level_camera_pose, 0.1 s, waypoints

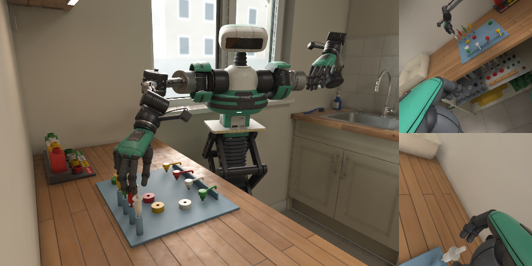R -150 294 604, -3 100 -9, -35 -9 -93, 39, tips 15 20 124, 23 74 126, 6 74 125, -10 40 66, -21 39 59. L 491 101 1144, 0 100 0, 75 0 66, 96, tips 15 12 123, 21 -106 124, 4 -106 125, -13 -107 122, -28 -104 102. Base. Camera 438, 0 26 97, 100 0 0
R462573401497600491465491407039t500500500i500500500m500500500r500500500l500500500 L623525536500600500575500566096t500500500i500500500m500500500r500500500l500500500 B500500500

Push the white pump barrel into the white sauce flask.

R462581401497600492465491407040t500499500l499500499
